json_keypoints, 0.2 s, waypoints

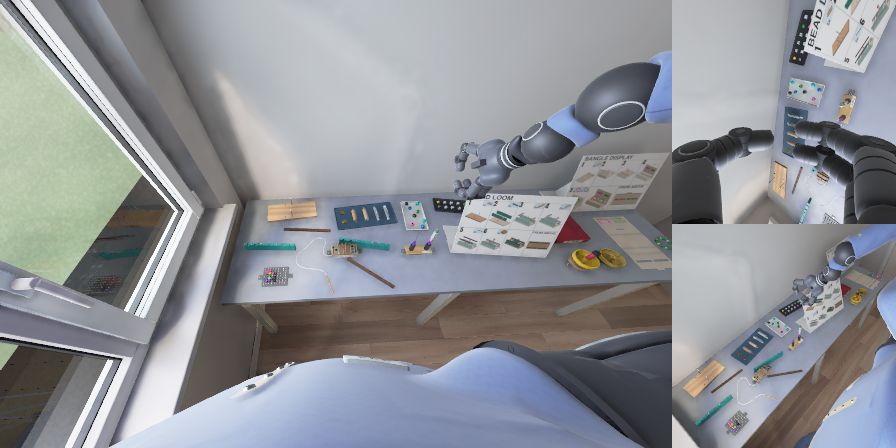R 624 -430 399, 59 3 -81, -81 -4 -59, 23, tips 0 -23 159, 15 22 160, -15 22 160. Camera 129 -14 849, 61 -5 -79, -9 -100 0
{"arm": {"points": [553.0, -433.2, 495.8, 641.0, -429.0, 411.6, 606.8, -430.7, 386.5], "thumb": [0.0, -23.3, 158.7], "index": [15.2, 21.7, 159.8], "middle": [-15.2, 21.7, 159.8]}}

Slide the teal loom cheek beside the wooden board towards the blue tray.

{"arm": {"points": [539.2, -438.5, 484.1, 630.2, -424.3, 404.2, 596.1, -421.2, 377.6], "thumb": [0.0, -24.1, 158.9], "index": [15.2, 22.2, 159.6], "middle": [-15.2, 22.2, 159.6]}}
